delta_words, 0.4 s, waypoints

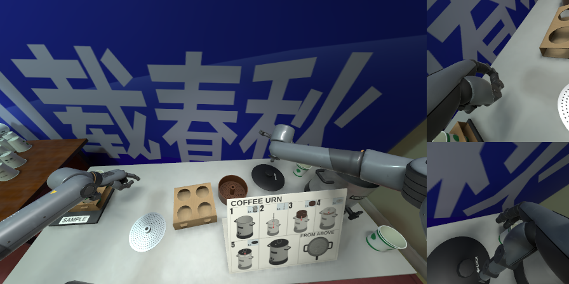R 340 537 517, 1 100 0, 76 0 64, 93, tips 17 -8 123, 29 101 125, 6 101 125, -13 40 67. L -394 576 342, 1 100 -1, -39 -1 -92, 0, tips 35 -77 95, 30 -110 121, 6 -40 65, -13 -38 60. Base. Camera 708, 0 66 75, 100 0 0

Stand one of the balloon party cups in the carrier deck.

R left 6 away 4 ccw 1 open 1t500500500i500500500m500500500r500500501 L left 15 down 1 near 13 ccw 2t499500500i500500500m500500500r500500499 B501500487
